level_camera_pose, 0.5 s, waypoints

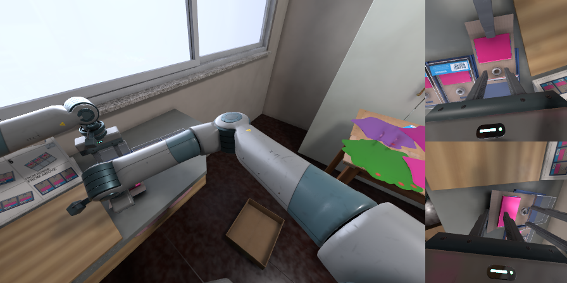R -318 522 310, -29 87 40, -51 -49 70, 43. L -393 494 415, 0 100 0, -81 0 -59, 49. Base. Head -9 40. Camera 553, 0 65 76, 100 0 0
R421631328471587540449451570043 L402624354500600500419500441049 B500500500 E500500

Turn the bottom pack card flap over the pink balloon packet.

R415629335461574554456433560043
